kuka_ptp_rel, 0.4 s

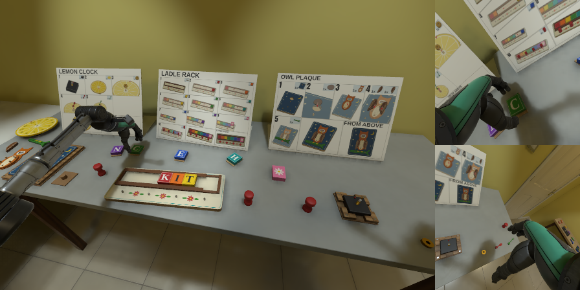R joints 115 90 -85 126 -114 101 -106, 421 -412 270, -1 0 -100, 69 -72 -1, 96, tips 15 -12 123, 21 106 124, 4 106 125, -13 107 122, -28 104 102. L joints 54 48 -30 59 56 -58 -3, 642 481 40, -1 0 -100, -100 -6 1, 62, tips 15 -9 124, 24 -85 125, 6 -86 126, -10 -40 66, -21 -39 59. Torso joints 233. Base. Head 11 32. Camera 149 17 494, 76 17 -63, 20 -98 -3

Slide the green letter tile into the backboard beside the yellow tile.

R: PTP_REL {A1 -0.02, A2 0.02, A3 -0.02, A4 -0.05, A5 -0.01, A6 -0.06, A7 -0.04}
L: PTP_REL {A1 -0.72, A2 -1.01, A3 -0.17, A4 -1.30, A5 -0.36, A6 1.67, A7 -0.41}
L: GRIP(36.4)
L: SET_thumb({thumb_x -0.2, thumb_y -14.1, thumb_z 0.0})
L: SET_index({index_x 0.0, index_y 13.9, index_z 0.0})
L: SET_middle({middle_x 0.0, middle_y 14.4, middle_z 0.0})
